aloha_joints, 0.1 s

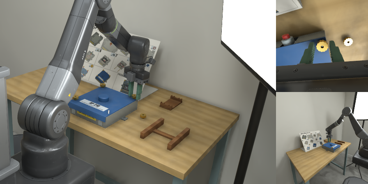R joints -8 44 79 0 58 -162, 600 13 73, -1 0 -100, -17 -99 0, 34. Torso joints 467. Base. Camera -607 -710 716, 79 46 -41, 54 -84 9
[-0.145, 0.761, 1.379, 0.001, 1.008, -2.831, 0.31, 0.467, 0.000, 0.000, 0.000]

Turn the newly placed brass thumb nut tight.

[-0.145, 0.761, 1.379, 0.001, 1.008, -2.830, 0.00, 0.467, 0.000, 0.000, 0.000]
